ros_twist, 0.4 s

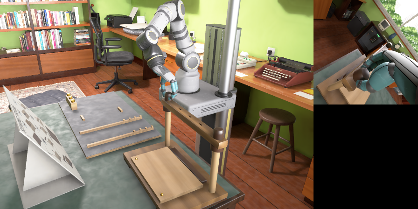R 362 302 249, 0 -1 -100, -21 98 -1, 22, tips 11 22 104, 20 57 105, 5 56 104. Base. Camera 830 1055 620, -44 -79 -42, -87 49 0

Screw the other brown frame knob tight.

twist: {linear: {x: -0.004, y: 0.000, z: 0.000}, angular: {x: 0.00, y: 0.02, z: -1.75}}
gripper: {position: 0.007}
thumb: {thumb_x: 0.000, thumb_y: 0.000, thumb_z: 0.000}
index: {index_x: 0.000, index_y: 0.000, index_z: 0.000}
middle: {middle_x: 0.000, middle_y: -0.003, middle_z: -0.001}
cmd_vel: {linear: {x: 0.000, y: 0.000}, angular: {z: 0.000}}
